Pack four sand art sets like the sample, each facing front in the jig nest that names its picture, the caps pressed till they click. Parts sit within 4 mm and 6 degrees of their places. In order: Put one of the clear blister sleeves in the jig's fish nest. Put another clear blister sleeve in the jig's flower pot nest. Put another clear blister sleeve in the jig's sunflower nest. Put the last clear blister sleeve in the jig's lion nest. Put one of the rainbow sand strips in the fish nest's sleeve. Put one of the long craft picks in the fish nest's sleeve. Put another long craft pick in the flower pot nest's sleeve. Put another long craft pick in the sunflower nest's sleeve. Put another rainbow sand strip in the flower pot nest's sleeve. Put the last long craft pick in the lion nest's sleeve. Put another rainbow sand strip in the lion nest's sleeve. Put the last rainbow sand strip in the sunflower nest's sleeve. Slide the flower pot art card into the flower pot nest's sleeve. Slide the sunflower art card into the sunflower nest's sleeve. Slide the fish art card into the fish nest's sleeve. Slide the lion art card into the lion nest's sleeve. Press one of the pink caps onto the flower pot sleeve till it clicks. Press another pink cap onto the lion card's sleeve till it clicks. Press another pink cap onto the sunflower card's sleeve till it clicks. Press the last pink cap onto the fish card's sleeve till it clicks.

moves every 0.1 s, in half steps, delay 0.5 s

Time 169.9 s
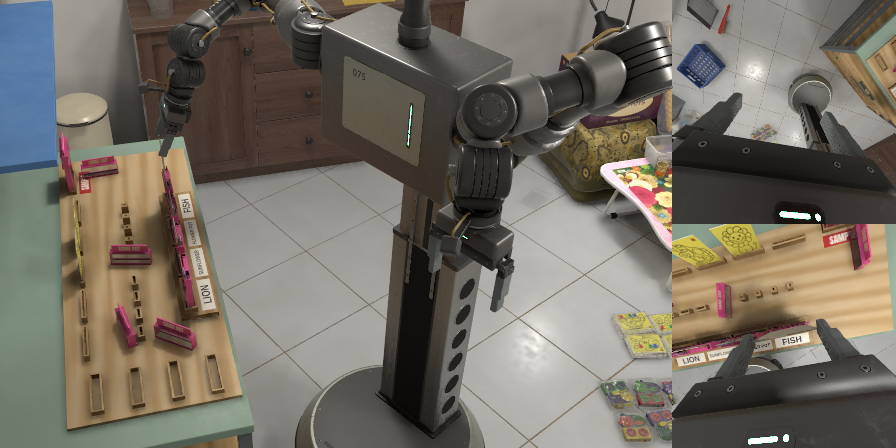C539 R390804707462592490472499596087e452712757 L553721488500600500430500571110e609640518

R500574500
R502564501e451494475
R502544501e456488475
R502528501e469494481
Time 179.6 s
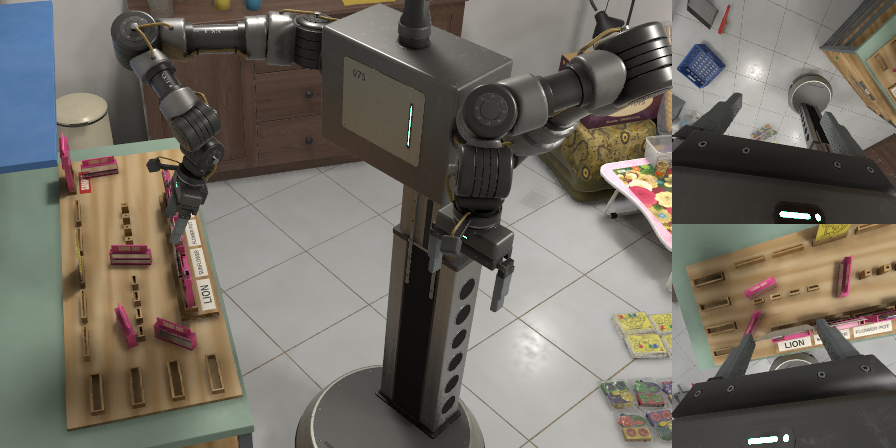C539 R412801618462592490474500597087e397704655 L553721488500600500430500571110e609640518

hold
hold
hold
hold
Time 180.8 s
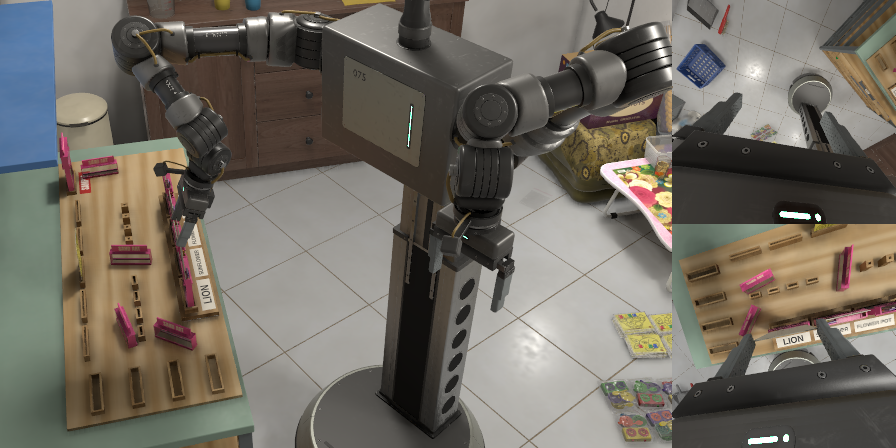C539 R415805619463592490474500597087e398706651 L553721488500600500430500571110e609640518

R502548501e505548517
R500528500e505528509
R500512500
R503508500
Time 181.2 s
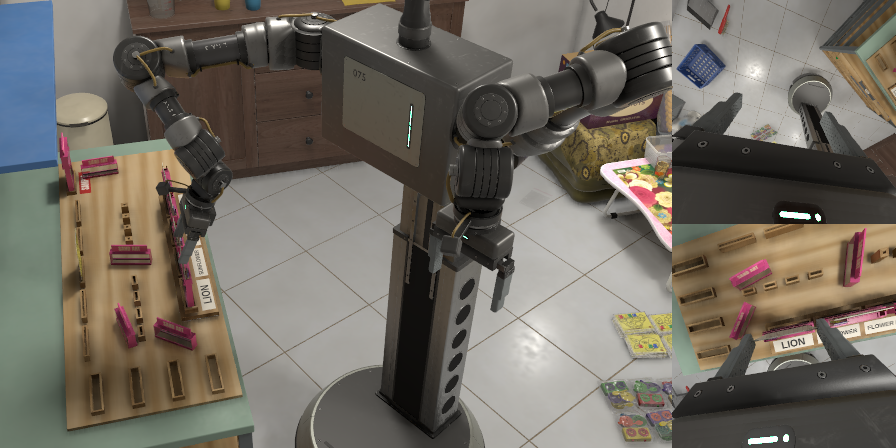C539 R415820619462592491474499597087e398719652 L553721487500600500430500571110e609640518

hold
hold
hold
R500504500
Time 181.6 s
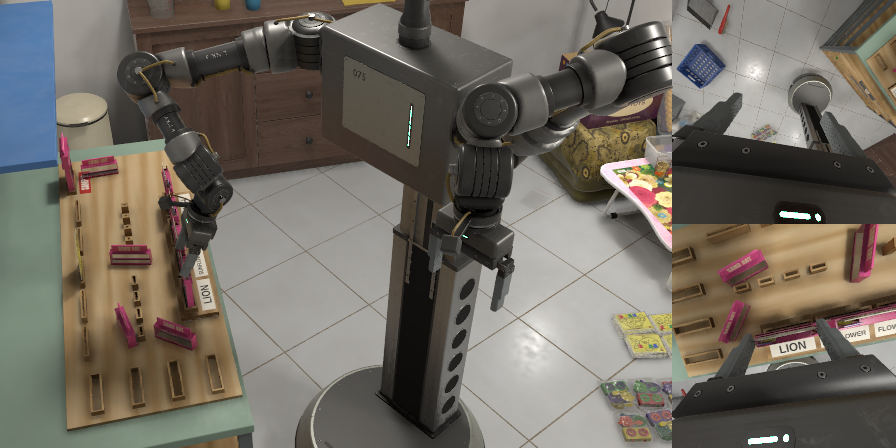C539 R415826619462592491474498597087e399726653 L553721488500600500430500571110e609640518

R503500500497500498514
hold
R500500500
R500500500
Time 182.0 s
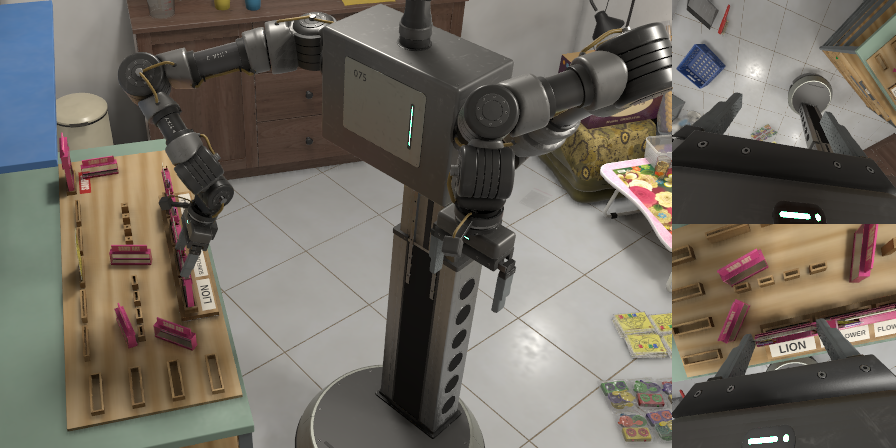C539 R415826619462592491474498597087e399726653 L553721488500600500430500571110e609640518

R500498500
R502488501
R502478501
R500474500
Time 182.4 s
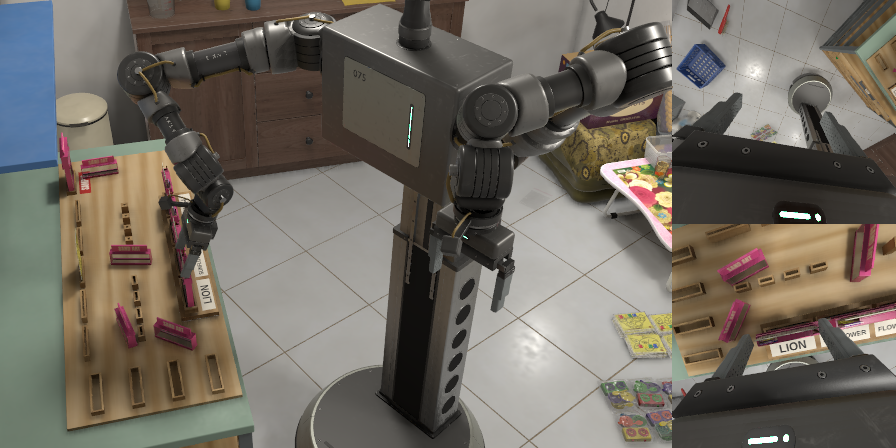C539 R415826619462592491474499597101e399726654 L553721487500600500430500571110e609640518

R497472500500500500460
R491472508501502498460
R479474517501504496460
R465484531500506490460
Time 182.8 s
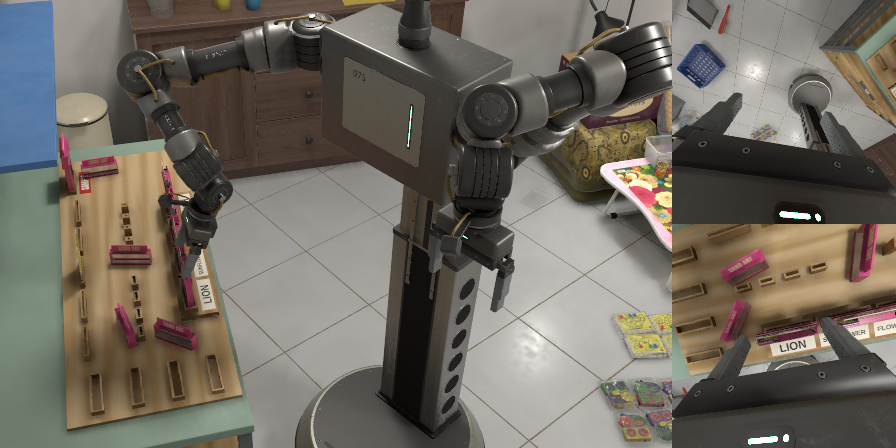C539 R415824619463592490474500597101e399724655 L553721488500600500430500571110e608640518

R454498543500506487460
R441508556501508483460
R436516559502510481467e506490606
R432526561502512481500e509492589
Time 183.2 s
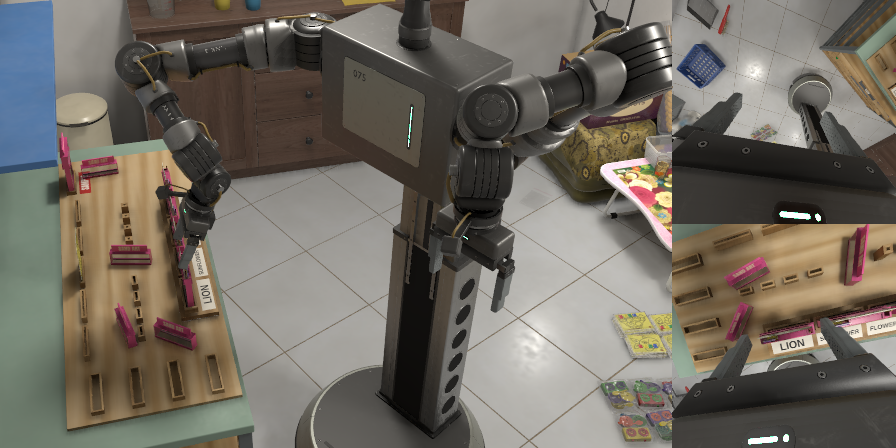C539 R413818621464593491475500597082e397719658 L553721487500600500430500571110e609640518

R436534556502512481500
R438546556502510481500
R438554556502510481500
R440558554502510484500
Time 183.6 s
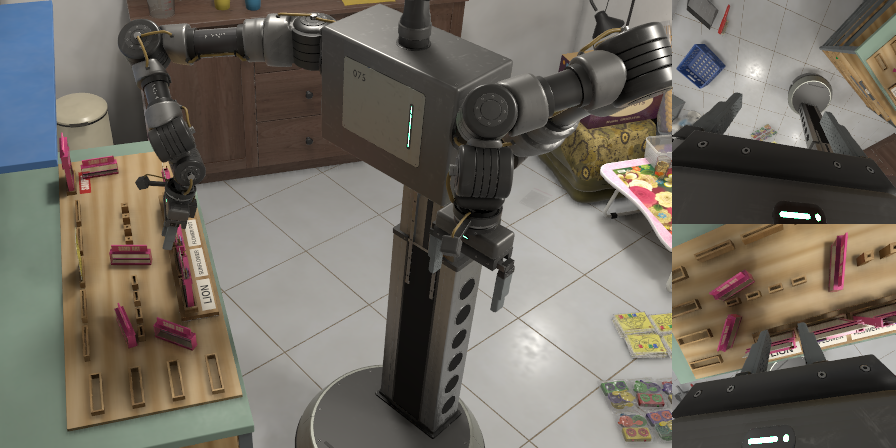C539 R402819631474596494481501598025e397717681 L553721488500600500430500571110e609640518

R442558551504510485500
R450552545503510487500
R458542538501508488500e503532492
R469530529502506491500
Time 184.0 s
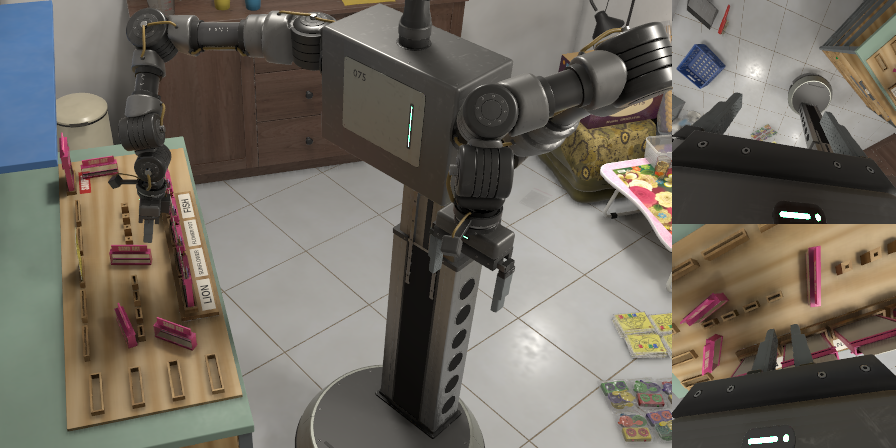C539 R390827641486599497488502599020e399718690 L553721487500600500430500571110e609640518

R480522522502504494500
R490510510
hold
R500500500
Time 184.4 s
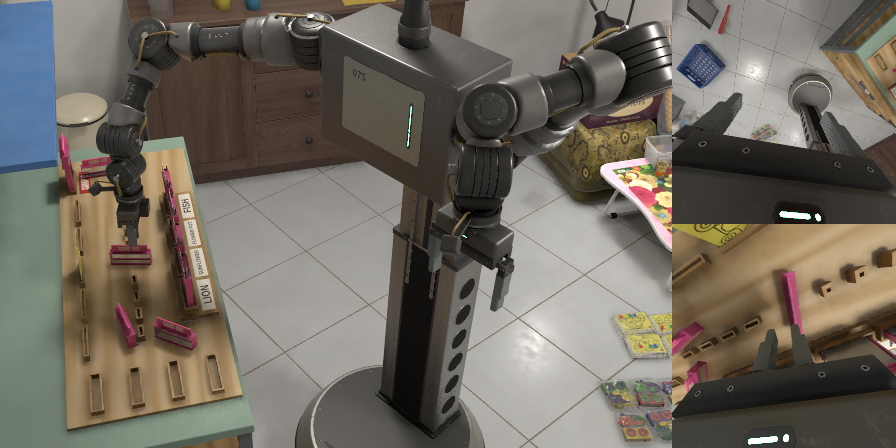C539 R377839652498600499496501600020e400725690 L553721488500600500430500571110e609640518

R500500500
hold
hold
hold
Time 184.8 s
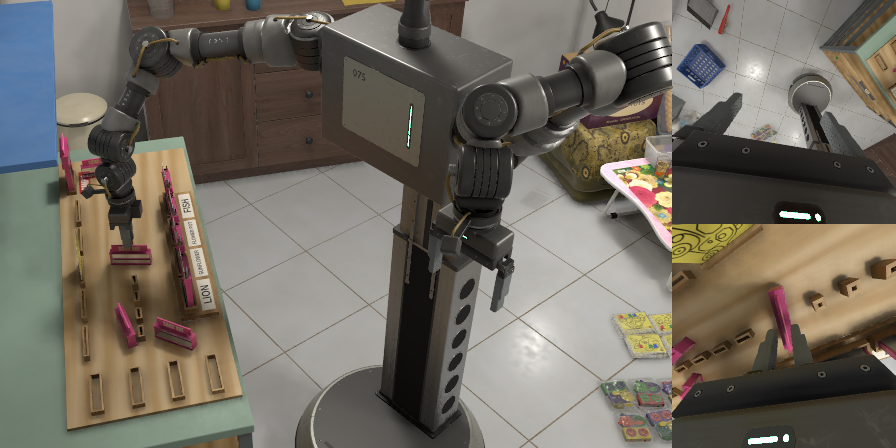C539 R375842655500600500498500600020e400728689 L553721488500600500430500571110e609640518

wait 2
R500514500
R500526500
R500530500
R498524499
R500514500
hold
R500500500
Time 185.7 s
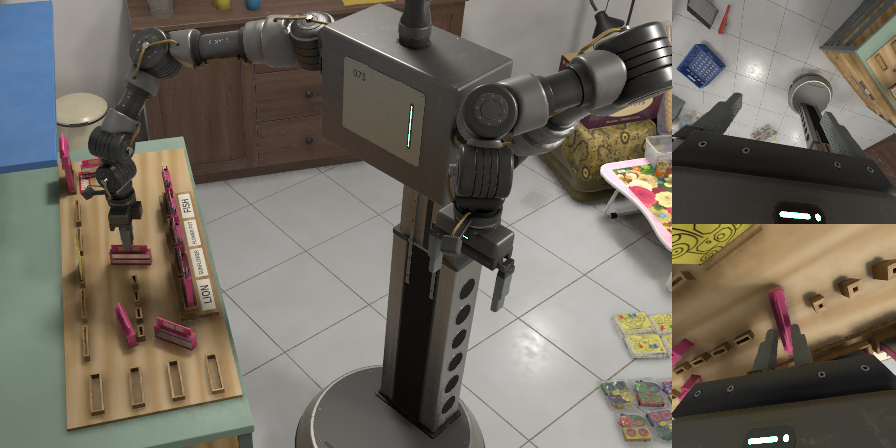C539 R375845655500600500498500600020e400729687 L553721488500600500430500571110e609640518

R500500500500500500480
hold
hold
hold
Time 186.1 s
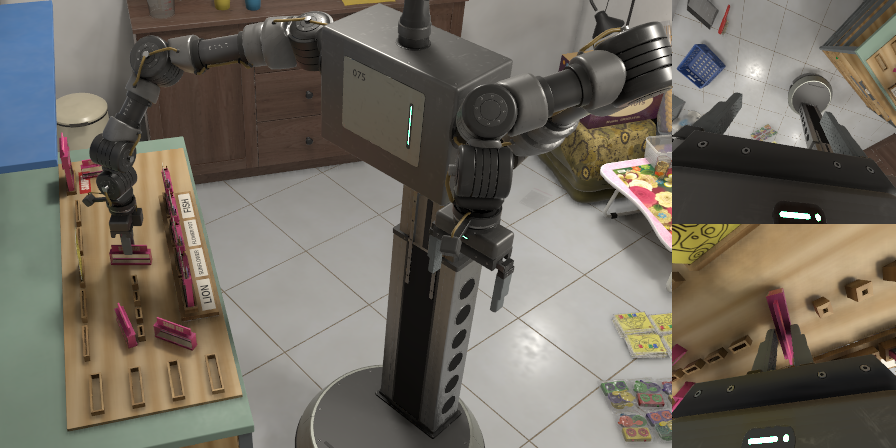C539 R374848655500600500498500600020e400732686 L553721488500600500430500571110e609640518

hold
hold
R500496500
R500492500
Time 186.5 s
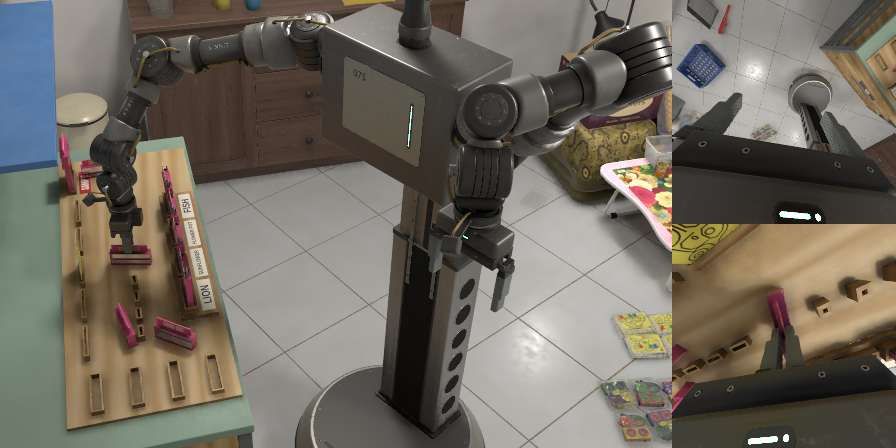C539 R374848655500600500498500600003e400732686 L553721488500600500430500571110e609640518

R502484501500502500500
R505478504500508500500
R507472508500514500500
R511468511500518500500
R513466515500524500500
R516466518500532500500
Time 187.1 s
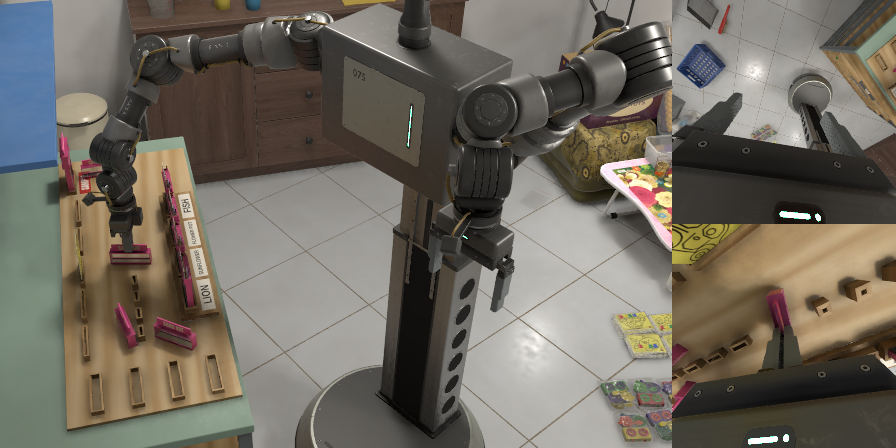C539 R374847655500600500498500600003e400731687 L553721488500600500430500571110e609640518

R518468519500536500500
R520468520500536500500
R517468521500536500500
R517468521500536500500
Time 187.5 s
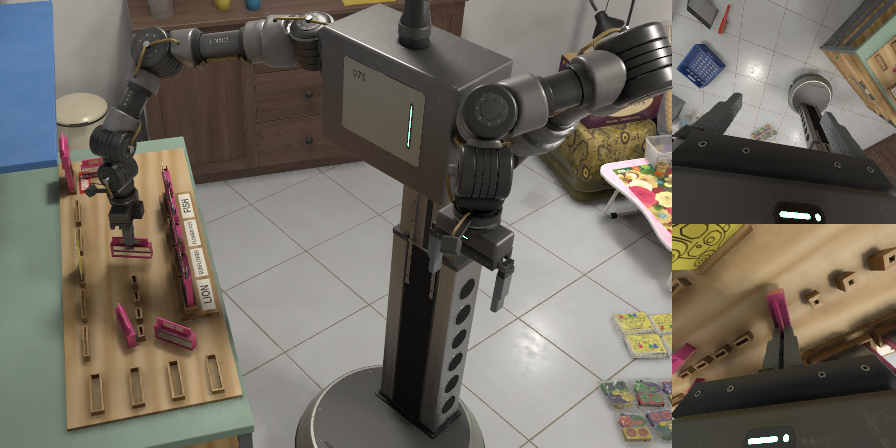C539 R376841657500600500509500600003e400727693 L553721488500600500430500571110e609640518

R518468519500536500500
R520468520500536497500
R518468522500536497500
R518468522500536500500
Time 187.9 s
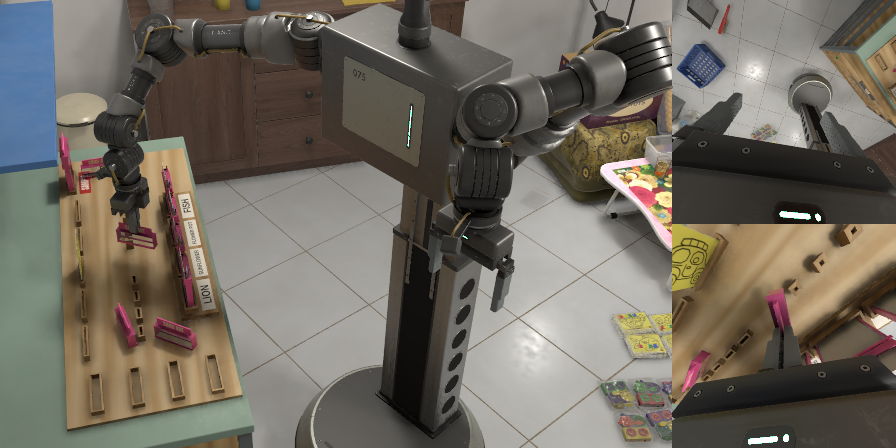C539 R380835661500600500534500594003e402723701 L553721488500600500430500571110e609640518

R518468519500536500500
R518468519500536500500
R520468520500534500500
R520468520500534500500
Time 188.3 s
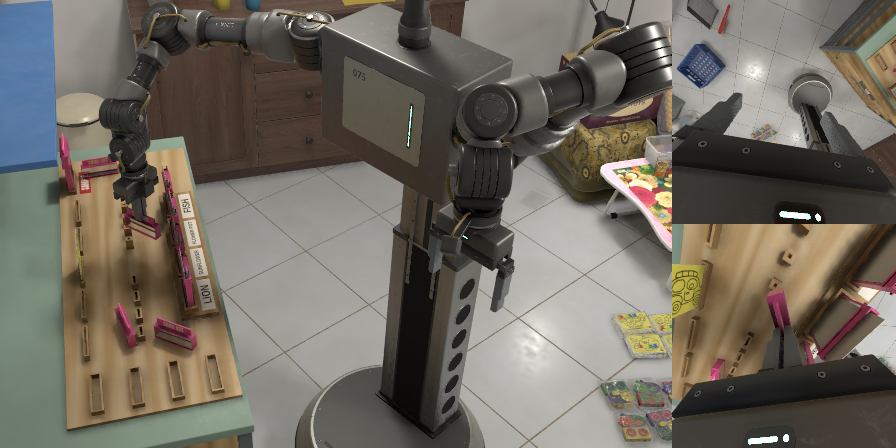C539 R383828665500600500557500582003e405720709 L553721488500600500430500571110e609640518

R520468520501536498500
R517468521501536498500
R516470518498534499500
R515474517498528499500
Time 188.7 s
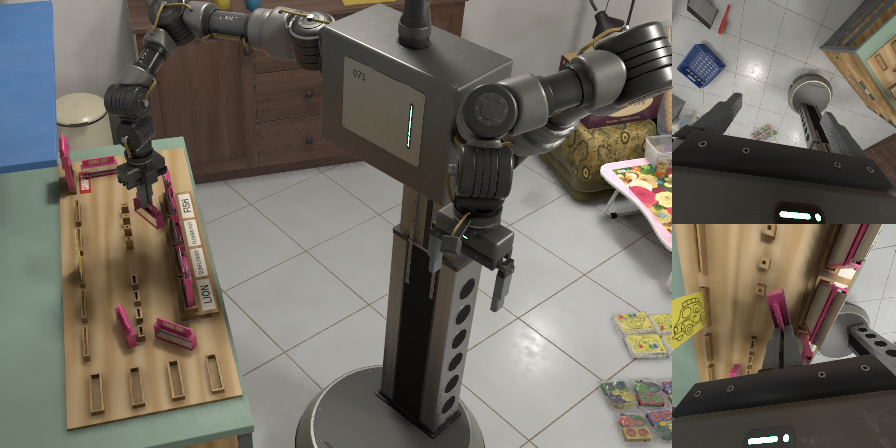C539 R387821669500600500577500564003e408717716 L553721488500600500430500571110e609640518

R512480514500522500500
R508484509500516500500
R505490504500510500500
hold
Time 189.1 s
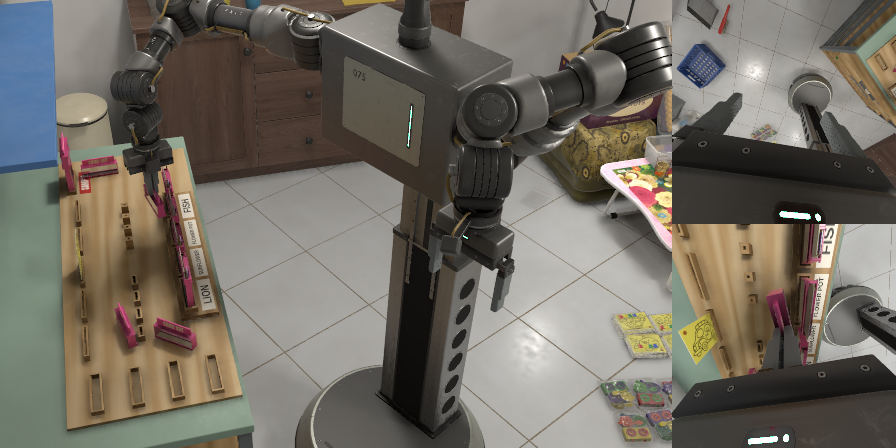C539 R391814674500600500590500543003e412714723 L553721488500600500430500571110e609640518

hold
hold
hold
hold
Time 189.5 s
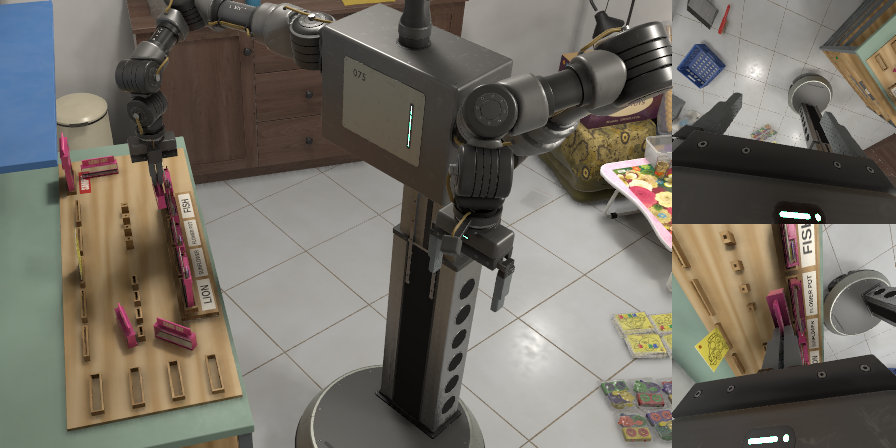C539 R393810676500600500596500529003e414713726 L553721488500600500430500571110e609640518

R502500501
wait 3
R508500503
R516500505
R522500507500502500500
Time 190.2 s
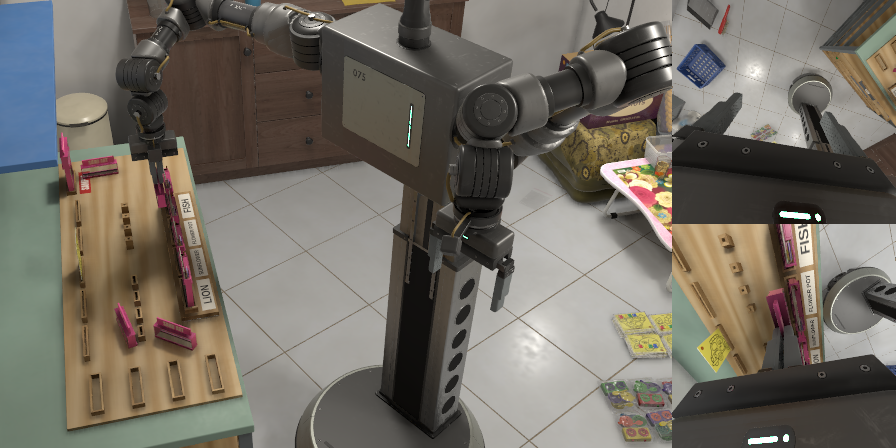C539 R393810676500600500596500528003e414713726 L553721488500600500430500571110e609640518

R522502507
R522502507
R521506506
R513520505
R506534502
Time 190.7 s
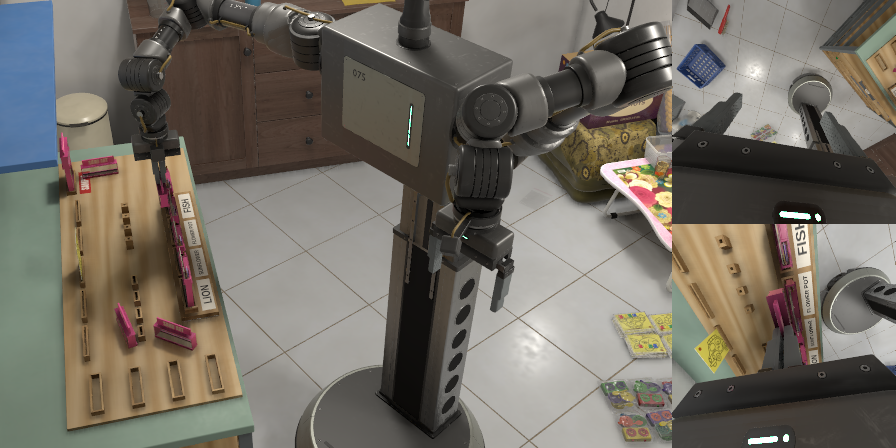C539 R396810677500600500596500528003e415713727 L553721488500600500430500571110e609640518

R500534500
R498530499502500501500
R498524499
R502520501500500500500
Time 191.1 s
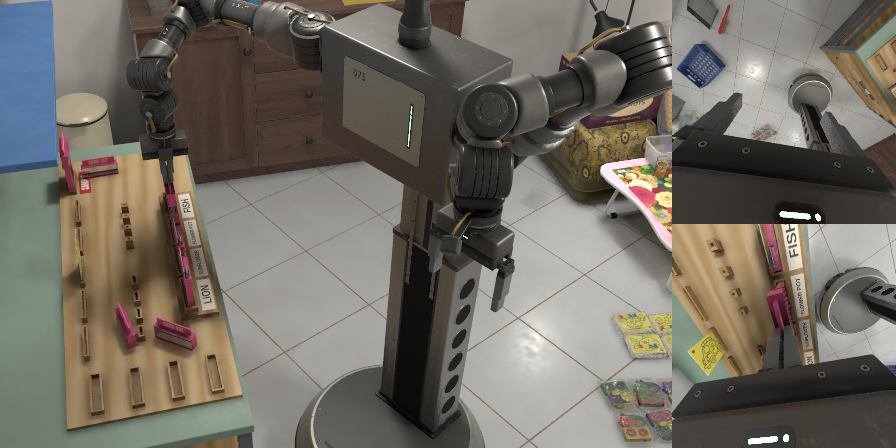C539 R400812679500600500596500527003e416713729 L553721488500600500430500571110e609640518

R500512500
hold
hold
hold
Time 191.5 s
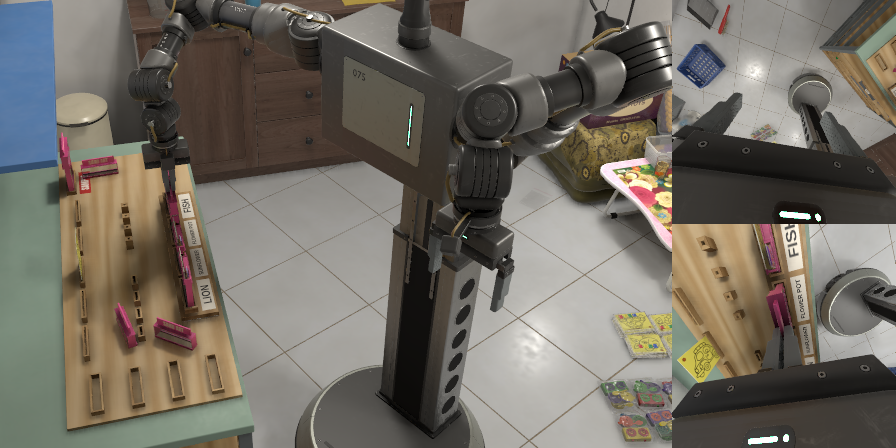C539 R400819678500600501596500527003e415715726 L553721488500600500430500571110e609640518

R500506500
R500514500
R502516501
R500514500
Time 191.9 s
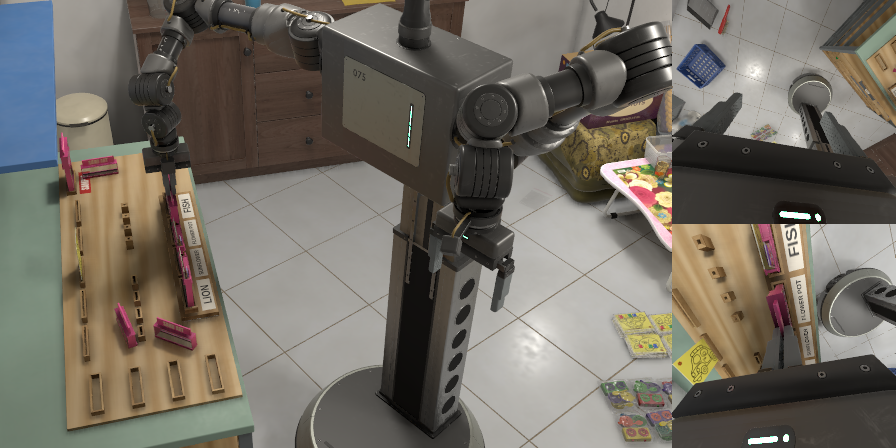C539 R400820679500600500596500527003e414716726 L553721488500600500430500571110e609640518

R500518500
R500520500
hold
hold
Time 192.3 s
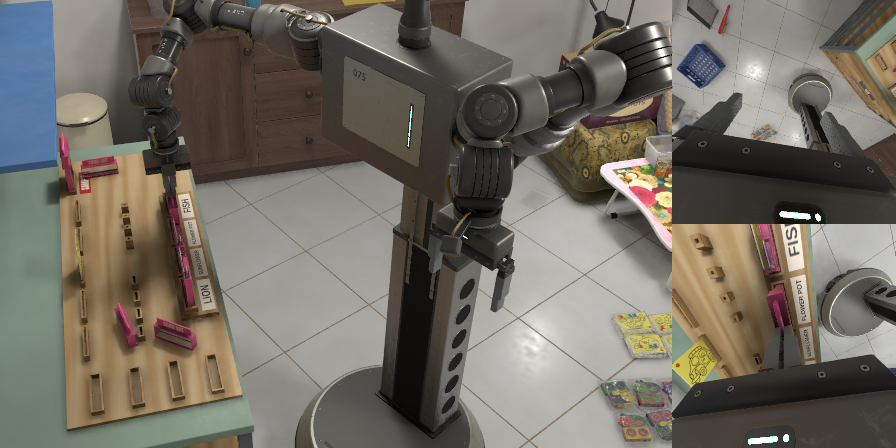C539 R400822678500600500596500527003e414716725 L553721488500600500430500571110e609640518

hold
hold
hold
R499508502
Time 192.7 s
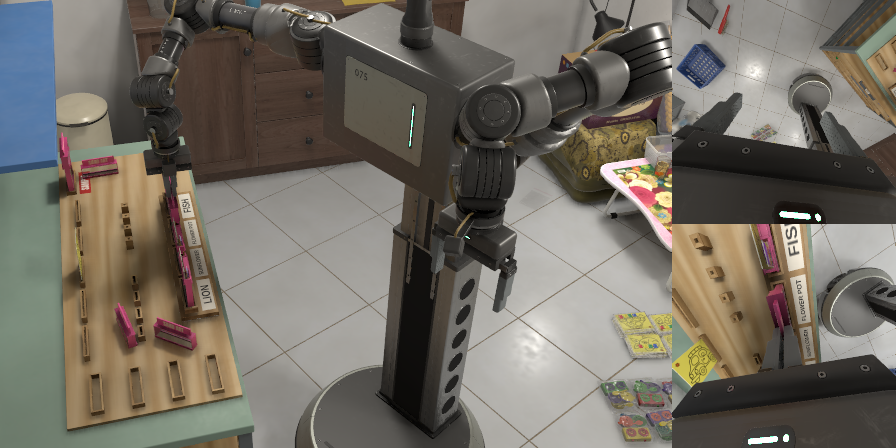C539 R400822678499600500596501527003e414716725 L554721488499600500430499571110e609640518

R499500502501500498517
R499498502
hold
hold
R501496498
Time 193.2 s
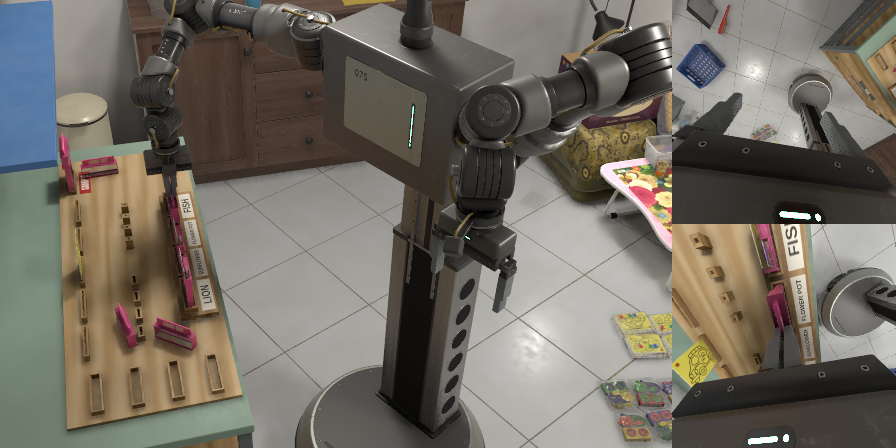C539 R400822678500600500596500527003e414716725 L554721487499600500430499571110e609640518

R500486500
R498478499
R500472500
R501472498
